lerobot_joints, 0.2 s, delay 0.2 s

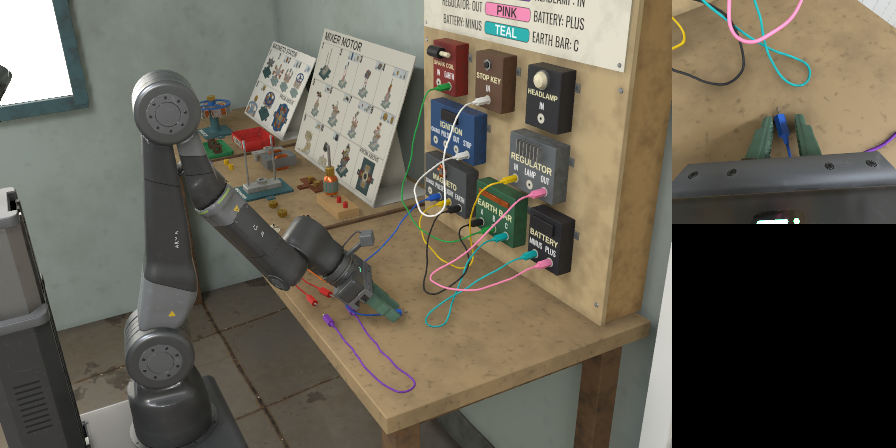R joints 8 17 128 -124 16 138, 495 -75 817, 64 -32 -70, -44 -90 1, 26. Torso joints 261. Base. Camera -46 -1096 1541, 36 83 -42, 91 -42 -6
{"j1.pos": 8.1, "j2.pos": 17.3, "j3.pos": 127.7, "j4.pos": -124.2, "j5.pos": 15.7, "j6.pos": 137.7, "grip.pos": 24, "t1.pos": 261.1, "forward.pos": 0.0, "left.pos": 0.0, "turn_left.pos": 0.0}

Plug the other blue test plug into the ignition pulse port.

{"j1.pos": 8.1, "j2.pos": 17.3, "j3.pos": 127.7, "j4.pos": -124.1, "j5.pos": 15.6, "j6.pos": 137.7, "grip.pos": 0, "t1.pos": 261.1, "forward.pos": -0.1, "left.pos": 0.0, "turn_left.pos": 0.0}
